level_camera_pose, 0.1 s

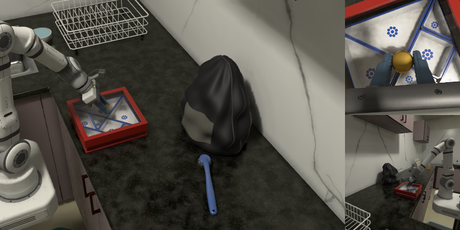R -221 1077 1265, 52 85 9, 17 -1 -98, 31. Base. Camera 1166, 2 66 75, 100 -3 0
R445769566552585509517499402031 B500500500

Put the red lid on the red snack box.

R445772566552585509517499402000
